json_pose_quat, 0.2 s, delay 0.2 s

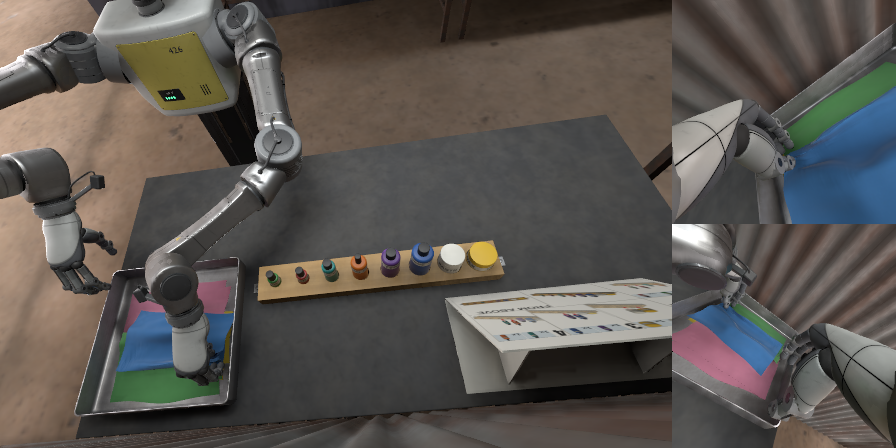R 668 -108 148, 4 0 -100, 100 -1 4, 69, tips 12 8 134, 25 93 135, 7 93 135, -11 94 132. L 864 97 39, 0 0 -100, -100 1 0, 11, tips 16 -37 134, 25 -64 136, 6 -64 135, -11 -64 132. Base. Camera 983 454 759, -50 -7 -86, 8 99 -12
{"right": {"position": [0.668, -0.108, 0.148], "rotation": [0.015, 0.709, 0.705, 0.013], "gripper": 0.069, "thumb": [0.012, 0.008, 0.134], "index": [0.025, 0.093, 0.135], "middle": [0.007, 0.093, 0.135], "ring": [-0.011, 0.094, 0.132]}, "left": {"position": [0.864, 0.097, 0.039], "rotation": [0.000, 0.705, -0.709, -0.002], "gripper": 0.011, "thumb": [0.016, -0.037, 0.134], "index": [0.025, -0.064, 0.136], "middle": [0.006, -0.064, 0.135], "ring": [-0.011, -0.064, 0.132]}, "base": [0.000, 0.000, 0.000]}

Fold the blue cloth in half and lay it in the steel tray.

{"right": {"thumb": [0.011, 0.008, 0.133], "ring": [-0.011, 0.093, 0.132]}, "left": {"position": [0.868, 0.095, 0.039], "rotation": [0.000, 0.705, -0.709, -0.003], "gripper": 0.021, "thumb": [0.016, -0.033, 0.134], "index": [0.025, -0.069, 0.136], "middle": [0.007, -0.069, 0.135], "ring": [-0.011, -0.069, 0.132]}}
